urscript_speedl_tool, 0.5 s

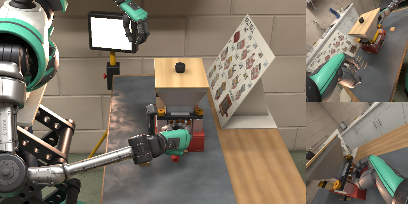R 68 746 1181, -3 28 96, 99 13 -1, 14, tips 15 32 124, 23 61 125, 5 62 125, -10 43 56, -22 42 51. L -63 623 1570, -1 100 -1, -84 0 54, 20, tips 15 -29 124, 23 -65 125, 6 -64 125, -10 -41 66, -21 -39 59. Base. Camera 858, 0 49 87, 100 0 0

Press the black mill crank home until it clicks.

speedl(in_tool([0.001, 0.000, 0.002, 0.00, 0.00, 0.00]), a=5) # right
rq_move(198) # right
set_thumb([-0.004, -0.057, 0.019]) # right
set_index([0.003, 0.030, 0.009]) # right
set_middle([0.000, 0.032, 0.013]) # right
set_ring([0.000, 0.000, 0.000]) # right
set_little([0.000, 0.000, 0.000]) # right
speedl(in_tool([0.000, 0.000, 0.000, 0.00, 0.00, 0.00]), a=5) # left
rq_move(201) # left
set_thumb([0.000, 0.000, 0.000]) # left
set_index([0.000, 0.000, 0.000]) # left
set_middle([0.000, 0.000, 0.000]) # left
set_ring([0.000, 0.000, 0.000]) # left
set_little([0.000, 0.000, 0.000]) # left
set_base([0.000, 0.000, 0.000])
